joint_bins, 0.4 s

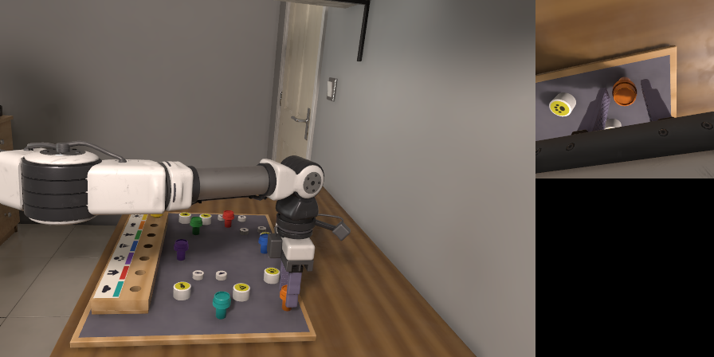R joints 59 93 -93 68 -87 88 -157, 818 -273 48, 1 -1 -100, -25 -97 1, 45. Torso joints 604. Base. Camera 478 -851 459, 41 87 -28, 91 -41 9

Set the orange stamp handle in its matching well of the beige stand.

128 128 128 128 128 128 128 1 128 128 128 128
